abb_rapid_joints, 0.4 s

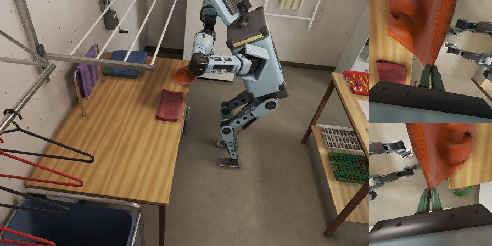R joints 132 36 -87 136 104 -90 10, 328 -117 968, 1 0 -100, 100 0 1, 6. L joints 129 34 -84 134 103 -92 11, 330 105 968, 1 0 -100, -100 -1 -1, 6. Torso joints 372. Base. Camera 321 1770 1994, 5 -73 -69, -99 -12 6
T_ROB_R: MoveAbsJ [132.1,36.3,-86.6,135.7,104.4,-90.3,10.0], vmax, fine, tool0;
T_ROB_R: g_MoveTo 6.1;
T_ROB_L: MoveAbsJ [129.4,33.8,-83.9,134.0,103.5,-92.4,11.4], vmax, fine, tool0;
T_ROB_L: g_MoveTo 6.2;
Set_torso [372.0];
Set_base [0.0,0.0,0.0];

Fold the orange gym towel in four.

T_ROB_R: MoveAbsJ [130.4,35.9,-83.8,134.0,117.5,-90.9,9.7], vmax, fine, tool0;
T_ROB_R: g_MoveTo 6.9;
T_ROB_L: MoveAbsJ [127.4,34.0,-80.9,132.8,116.4,-92.6,11.3], vmax, fine, tool0;
T_ROB_L: g_MoveTo 7.4;
Set_base [0.3,0.0,0.0];
